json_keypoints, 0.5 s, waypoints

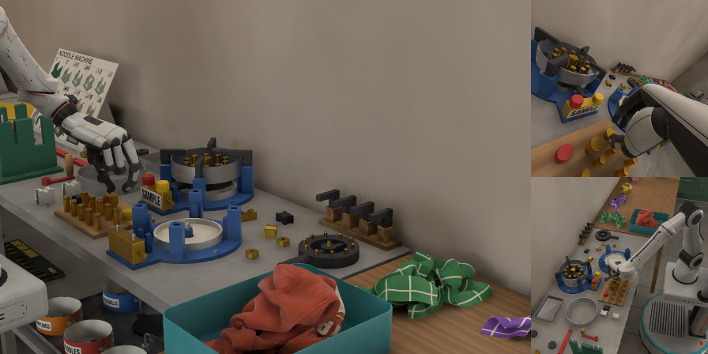R 522 161 896, 10 -15 -98, 53 -83 18, 24, tips 21 43 176, 33 89 178, 8 89 178, -14 57 94, -31 55 85. Base. Camera -455 -1437 1513, 64 70 -31, 74 -68 -1
{"arm": {"points": [509.8, 178.5, 1014.3, 510.7, 179.2, 892.3, 534.1, 142.6, 900.3], "thumb": [21.0, 43.5, 176.3], "index": [33.4, 89.0, 178.4], "middle": [8.4, 89.0, 178.2], "ring": [-14.1, 57.4, 93.7], "little": [-30.6, 55.4, 84.7]}, "base": [0.0, 0.0, 0.000]}

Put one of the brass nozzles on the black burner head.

{"arm": {"points": [481.1, 277.9, 1011.8, 467.9, 285.4, 890.7, 507.8, 266.2, 893.3], "thumb": [20.9, 44.1, 175.8], "index": [33.3, 89.4, 178.5], "middle": [8.4, 89.1, 178.2], "ring": [-14.1, 57.5, 93.8], "little": [-30.4, 55.2, 84.7]}}
